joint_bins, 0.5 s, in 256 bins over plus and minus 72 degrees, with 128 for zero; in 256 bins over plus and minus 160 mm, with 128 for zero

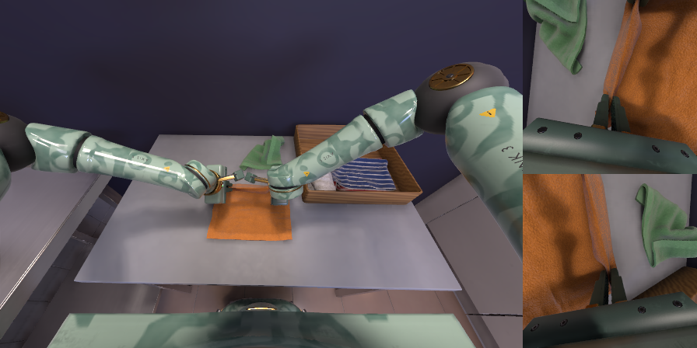R joints 106 9 -133 107 -149 65 12, 485 -47 829, 48 3 -88, 88 0 48, 7. L joints 97 34 -124 114 52 -58 30, 490 115 830, 47 -20 -86, -88 0 -48, 7. Torso joints 309. Base. Head 0 52. Camera 152 0 1338, 62 0 -79, 0 -100 0

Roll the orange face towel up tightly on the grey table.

128 122 122 136 108 141 144 18 120 131 130 137 110 114 143 4 127 128 128 128 128 128
